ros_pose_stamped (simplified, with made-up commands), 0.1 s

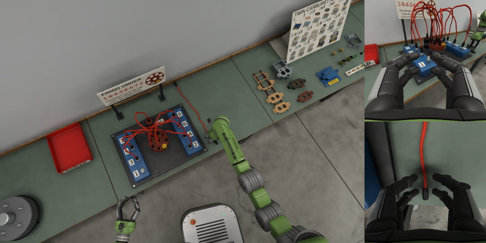R 650 -82 26, 0 0 -100, 35 -94 0, 29, tips 19 -22 147, 18 23 146, -18 23 147, -18 -22 147. L 388 444 187, 94 -31 -17, -31 -95 1, 23, tips 18 19 147, 18 -19 146, -18 -20 147, -18 19 147. Base. Camera 355 220 1354, 31 -10 -95, -22 -98 3
right_pose: {position: {x: 0.6503, y: -0.0821, z: 0.0258}, orientation: {x: 0.984, y: 0.177, z: 0.000, w: 0.000}}
right_gripper: {position: 0.0286}
right_thumb: {thumb_x: 0.0186, thumb_y: -0.0218, thumb_z: 0.1465}
right_index: {index_x: 0.0184, index_y: 0.0229, index_z: 0.1464}
right_middle: {middle_x: -0.0184, middle_y: 0.0226, middle_z: 0.1466}
right_ring: {ring_x: -0.0184, ring_y: -0.0225, ring_z: 0.1466}
left_pose: {position: {x: 0.3878, y: 0.4436, z: 0.1869}, orientation: {x: 0.757, y: -0.118, z: 0.635, w: 0.103}}
left_gripper: {position: 0.0226}
left_thumb: {thumb_x: 0.0184, thumb_y: 0.0192, thumb_z: 0.1468}
left_index: {index_x: 0.0184, index_y: -0.0194, index_z: 0.1465}
left_middle: {middle_x: -0.0184, middle_y: -0.0195, middle_z: 0.1470}
left_ring: {ring_x: -0.0184, ring_y: 0.0193, ring_z: 0.1466}
base: {forward: 0.0000, left: 0.0000, turn_left: 0.000}

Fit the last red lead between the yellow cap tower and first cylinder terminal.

right_pose: {position: {x: 0.6507, y: -0.0820, z: 0.0151}, orientation: {x: 0.984, y: 0.177, z: 0.001, w: 0.000}}
right_gripper: {position: 0.0201}
right_thumb: {thumb_x: 0.0186, thumb_y: -0.0168, thumb_z: 0.1465}
right_index: {index_x: 0.0184, index_y: 0.0187, index_z: 0.1464}
right_middle: {middle_x: -0.0184, middle_y: 0.0176, middle_z: 0.1466}
right_ring: {ring_x: -0.0184, ring_y: -0.0175, ring_z: 0.1466}
left_pose: {position: {x: 0.3876, y: 0.4436, z: 0.1869}, orientation: {x: 0.756, y: -0.118, z: 0.635, w: 0.103}}
left_gripper: {position: 0.0225}
left_thumb: {thumb_x: 0.0183, thumb_y: 0.0196, thumb_z: 0.1469}
left_index: {index_x: 0.0184, index_y: -0.0198, index_z: 0.1465}
left_middle: {middle_x: -0.0184, middle_y: -0.0197, middle_z: 0.1471}
left_ring: {ring_x: -0.0184, ring_y: 0.0197, ring_z: 0.1468}
base: {forward: 0.0002, left: -0.0002, turn_left: 0.000}
